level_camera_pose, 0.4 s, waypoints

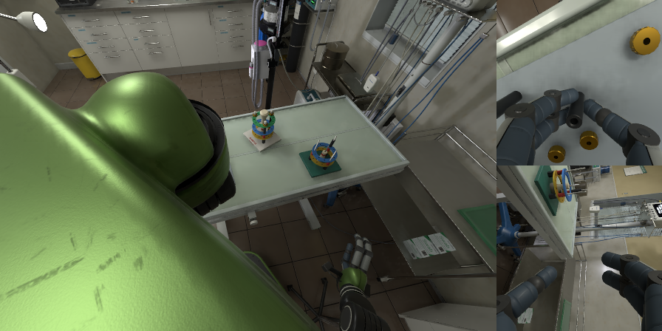R 342 614 104, 46 17 87, 8 -99 15, 49, tips 0 -34 145, 12 33 146, -12 33 146. L -378 772 598, -2 100 -7, 25 7 97, 5, tips 0 12 145, 12 -10 146, -12 -11 146. Base. Head 52 57. Camera 812, 0 84 55, 100 0 0
R585654276546517587508401515049t500500500i500500500m500500500 L406693399498600493525507597005t500500500i500500500m500500500 B500500500 E500500

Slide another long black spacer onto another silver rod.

R586654276546517587508401515049i500499500m500499500 L406684399498600493525507597000t500496500i500504499m500502499
